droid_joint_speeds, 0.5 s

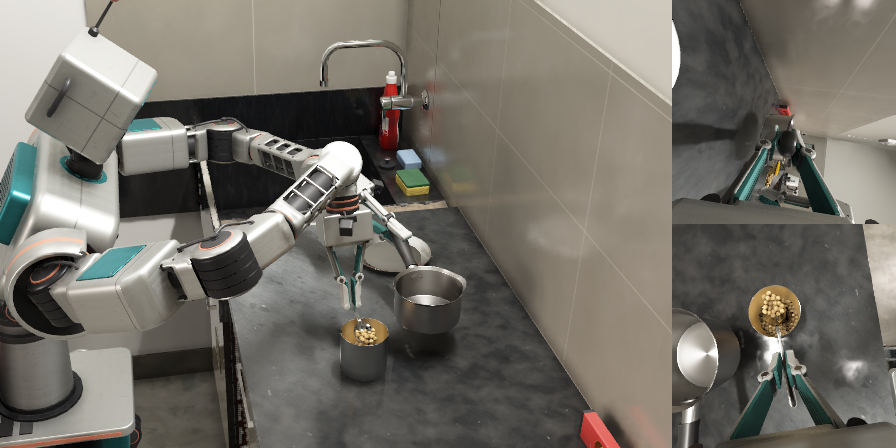R joints 145 35 -102 86 -132 134 83, 682 -310 943, 5 -28 -96, -100 -7 -3, 8. L joints 116 12 -81 75 -107 24 -96, 820 -168 983, 48 -85 -22, 2 -25 97, 21. Torso joints 108. Camera 316 -1832 2001, 19 85 -49, 98 -21 1

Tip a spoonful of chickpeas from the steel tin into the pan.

[0.11, -0.32, -0.37, 0.04, -0.22, 0.15, 0.04, 1.00, 0.00, 0.00, 0.00, 0.00, 0.00, 0.00, 0.00, 1.00, 0.000]
